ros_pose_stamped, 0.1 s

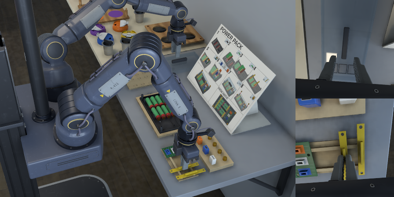R 406 -357 28, -1 -1 -100, -2 -100 1, 4. L 656 271 84, 0 0 -100, -1 -100 0, 36. Base. Camera -120 -1261 1169, 30 72 -63, 93 -37 2
right_pose: {position: {x: 0.4061, y: -0.3568, z: 0.0279}, orientation: {x: 1.000, y: -0.008, z: -0.002, w: 0.003}}
right_gripper: {position: 0.0040}
left_pose: {position: {x: 0.6560, y: 0.2711, z: 0.0836}, orientation: {x: -1.000, y: 0.004, z: 0.002, w: 0.001}}
left_gripper: {position: 0.0360}
base: {forward: 0.0000, left: 0.0000, turn_left: 0.000}

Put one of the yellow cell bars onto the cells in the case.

right_pose: {position: {x: 0.4061, y: -0.3566, z: 0.0361}, orientation: {x: 1.000, y: -0.008, z: -0.002, w: 0.003}}
right_gripper: {position: 0.0000}
left_pose: {position: {x: 0.6560, y: 0.2711, z: 0.0836}, orientation: {x: -1.000, y: 0.004, z: 0.002, w: 0.000}}
base: {forward: 0.0001, left: -0.0002, turn_left: 0.000}
